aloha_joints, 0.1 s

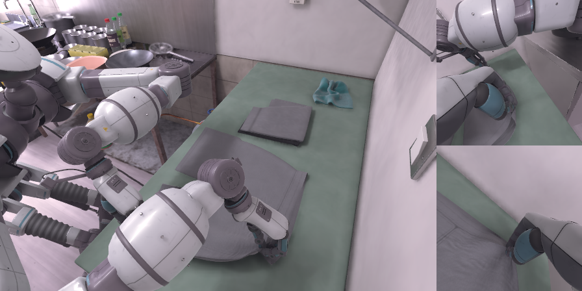R joints 116 49 -74 98 -132 90 -115, 867 -301 69, -4 -10 -99, 92 -38 0, 0, tips 20 54 151, 24 71 154, 5 67 152. L joints 126 7 -84 123 55 -90 95, 505 -269 105, -5 -14 -99, -93 38 -1, 0, tips 22 -53 150, 30 -71 154, 7 -66 151. Torso joints 269. Base. Camera 785 -590 697, -6 73 -68, 100 3 -5
[2.202, 0.121, -1.461, 2.153, 0.957, -1.576, 1.663, 0.00, 0.022, -0.053, 0.150, 0.030, -0.071, 0.154, 0.007, -0.066, 0.151, 2.031, 0.857, -1.291, 1.706, -2.308, 1.565, -2.013, 0.00, 0.020, 0.054, 0.151, 0.024, 0.071, 0.154, 0.005, 0.067, 0.152, 0.269, 0.000, 0.000, 0.000]

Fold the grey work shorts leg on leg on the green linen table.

[2.213, 0.177, -1.413, 2.174, 1.007, -1.550, 1.647, 0.00, 0.025, -0.079, 0.137, 0.029, -0.050, 0.144, 0.006, -0.062, 0.149, 2.061, 0.822, -1.299, 1.681, -2.307, 1.610, -2.032, 0.00, 0.025, 0.081, 0.137, 0.029, 0.048, 0.144, 0.006, 0.061, 0.149, 0.270, 0.000, 0.000, 0.000]
